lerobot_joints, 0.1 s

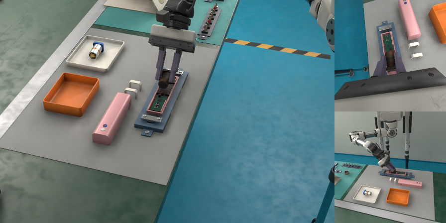R joints 68 90 -86 120 -64 60 -39, 669 82 56, 6 64 -76, 100 -9 1, 23. Torso joints 483. Base. Camera 493 1120 792, 12 -77 -63, -98 -18 3
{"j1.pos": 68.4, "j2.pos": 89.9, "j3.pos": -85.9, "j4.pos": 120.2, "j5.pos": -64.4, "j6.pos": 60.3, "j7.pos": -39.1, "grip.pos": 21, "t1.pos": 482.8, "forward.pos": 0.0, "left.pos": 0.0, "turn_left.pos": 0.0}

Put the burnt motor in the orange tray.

{"j1.pos": 64.4, "j2.pos": 91.8, "j3.pos": -84.3, "j4.pos": 115.6, "j5.pos": -63.7, "j6.pos": 60.2, "j7.pos": -36.5, "grip.pos": 13, "t1.pos": 482.8, "forward.pos": -0.1, "left.pos": 0.2, "turn_left.pos": 0.0}
